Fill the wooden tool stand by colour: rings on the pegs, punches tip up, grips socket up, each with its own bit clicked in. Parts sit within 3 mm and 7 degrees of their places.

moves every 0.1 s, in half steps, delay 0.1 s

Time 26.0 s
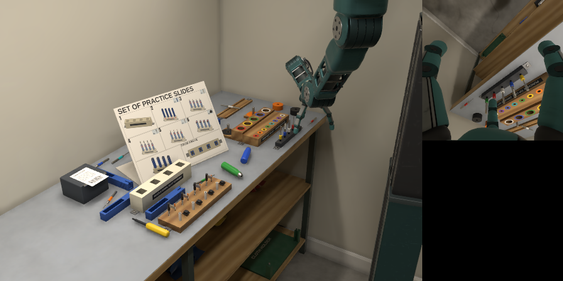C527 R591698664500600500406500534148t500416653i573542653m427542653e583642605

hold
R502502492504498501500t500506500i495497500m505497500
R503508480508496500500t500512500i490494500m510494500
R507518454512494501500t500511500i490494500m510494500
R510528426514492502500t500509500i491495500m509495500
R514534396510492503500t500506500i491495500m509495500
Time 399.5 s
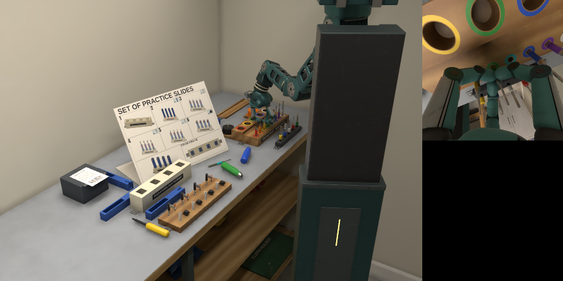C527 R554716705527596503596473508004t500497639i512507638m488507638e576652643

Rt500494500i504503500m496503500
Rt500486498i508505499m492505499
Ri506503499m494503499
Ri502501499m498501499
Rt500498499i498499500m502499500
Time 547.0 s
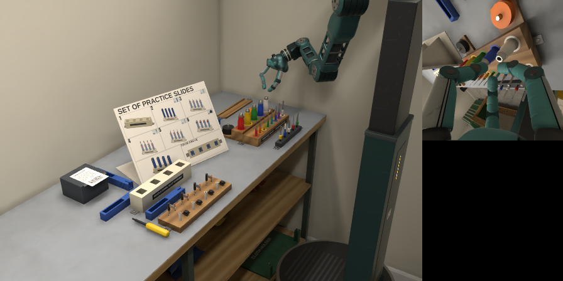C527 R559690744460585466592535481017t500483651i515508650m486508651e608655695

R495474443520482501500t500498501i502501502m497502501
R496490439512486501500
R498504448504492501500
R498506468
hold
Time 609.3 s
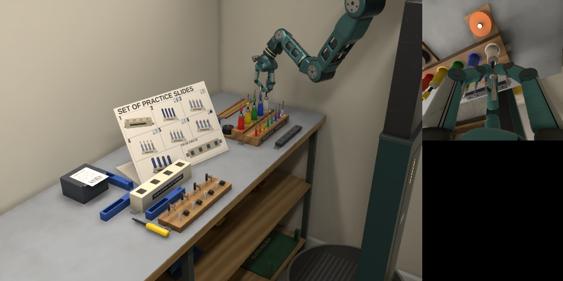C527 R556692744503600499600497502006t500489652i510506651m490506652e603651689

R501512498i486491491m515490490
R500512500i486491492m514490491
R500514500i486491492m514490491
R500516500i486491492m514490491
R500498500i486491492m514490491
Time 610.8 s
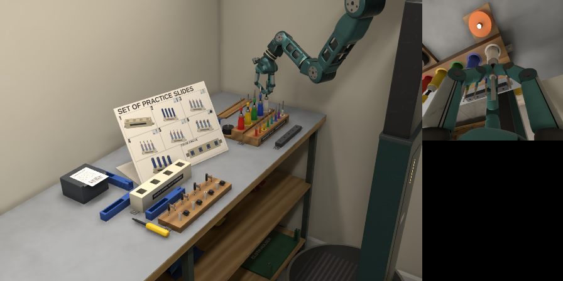C527 R557694744502600499600498501004t500490651i510506651m490506651e604652688

R501518498i467479469m534479468
R501520498
R501522498
R502524499
hold
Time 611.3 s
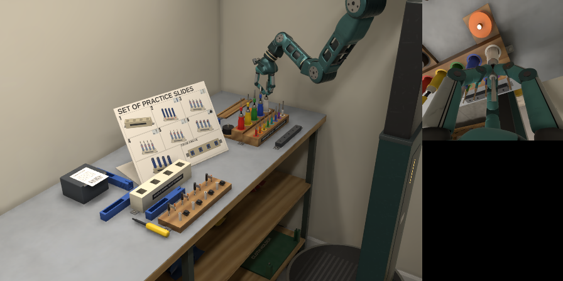C527 R557695744501600499600499501004t500490651i510506651m490505651e604652688

R502510499i467479470m534479469
R501502498i467479470m534479469
R500498500i467479469m534479468
hold
hold
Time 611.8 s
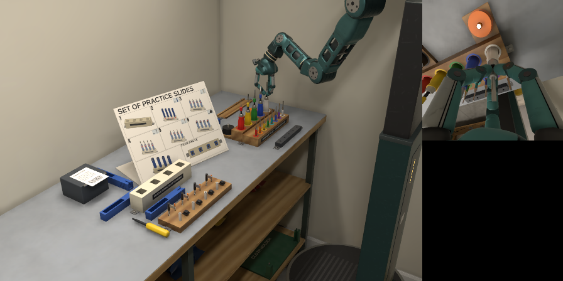C527 R557695744502600499600498501004t500490651i510506651m490506651e604652688

hold
Rt500522486i473483479m527483478
Rt500508496i490494494m510494494
Rt500499500i501500500m500500501
R500500500t500499500m499500500
Rt500499499i501501499m499501499
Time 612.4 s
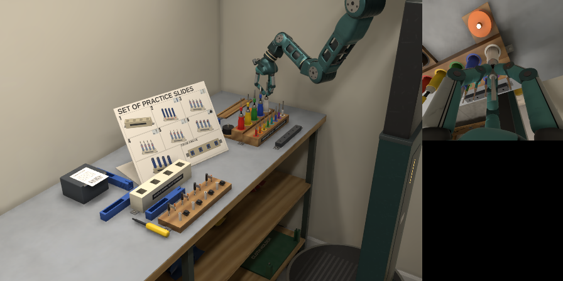C527 R557695744502600499600498501007t500489652i511506652m489506652e604652688

Rt500499499i501501499m499501499
Rt500497499i503502499m497502499
Rt500496500i503502500
Rt500498500i501501500m498501500
Rt500498501i501500501m499501501
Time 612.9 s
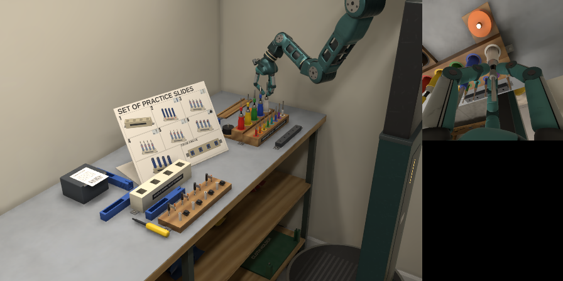C527 R557695744502600499600498501015t500485651i514508651m486508651e604652688

Rt500498501i501501501m499501501
Rt500498501
Rt500498501i501501501m499501501
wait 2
R500488500t500494500i505503500m495503500
R500474500t500489500i510506500m490506500
R500458500t500485500i514508500m486508500
R500448500t500483500i516509500m485509500
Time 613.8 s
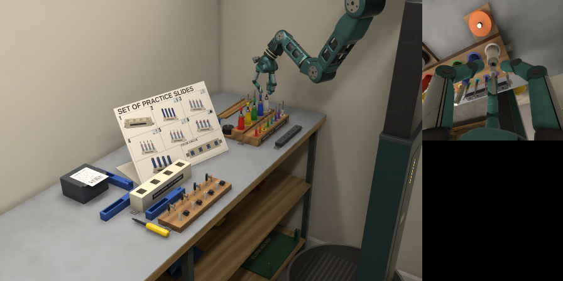C527 R557692744502600499600498501035t500473653i522513652m478513653e604652689

R500436500t500483500i516509500m484509500
R501424498502500501500
R510412494512496501500
R517406490522492504500
R526412480528490504500
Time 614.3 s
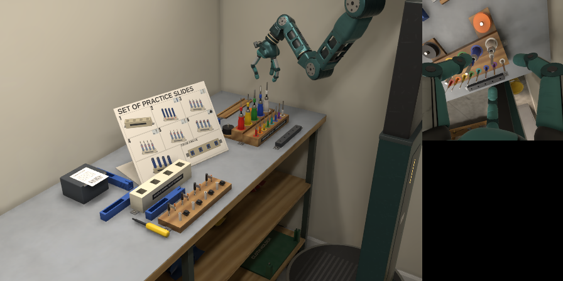C527 R558673743501600505600499503075t500454653i540523652m460523653e602650692

R531422471528492506500
R534438462527494507500
R533452455526496509500
R530478452519498507500
R524498457510500503500
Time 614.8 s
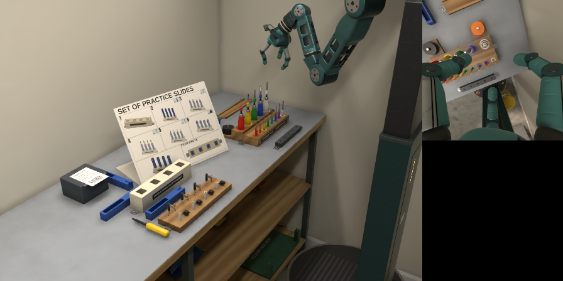C527 R565656735493595529599504509076t500454653i540523652m460523653e605654686

R514506473
R505502491500500500500
R500500500
hold
hold
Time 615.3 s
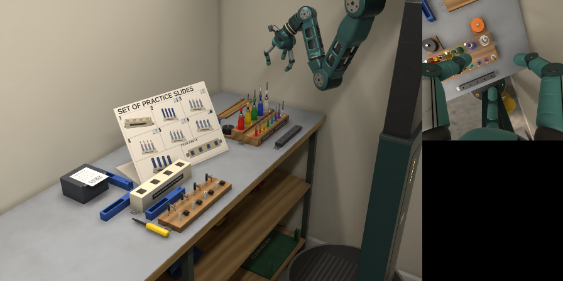C527 R568656730492595531599505509076t500454653i540523652m460523653e608657681

hold
hold
hold
hold
hold
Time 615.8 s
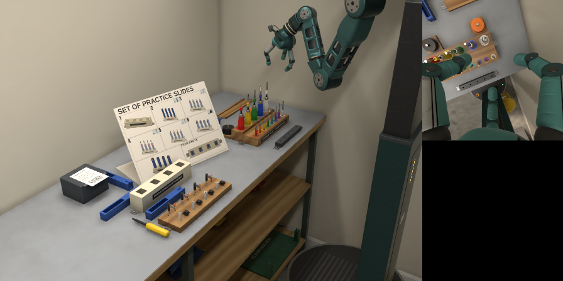C527 R568656730492595531599505509076t500454653i540523652m460523653e608657681

hold
hold
hold
hold
hold
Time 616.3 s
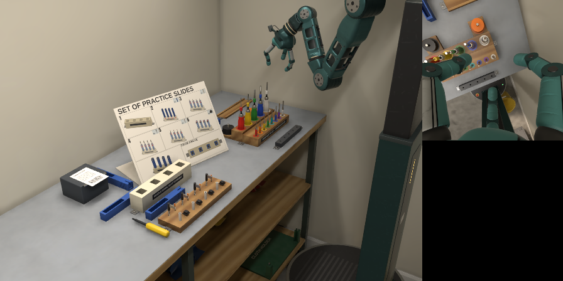C527 R568656730492595531599505509076t500454653i540523652m460523653e608657681

done
